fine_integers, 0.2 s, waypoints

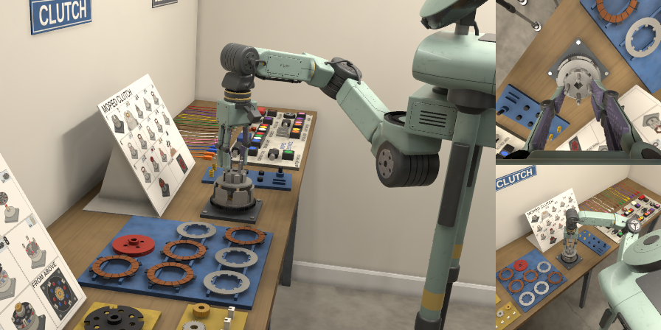R 623 94 955, 0 0 -100, 47 88 0, 45. Base. Camera -13 1371 1426, 40 -86 -32, -89 -44 6
62294,9437,95461,7636,30451,-21,4520,0,0,0

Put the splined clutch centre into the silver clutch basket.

62290,9439,95544,7526,30477,-16,3955,-20,-17,0
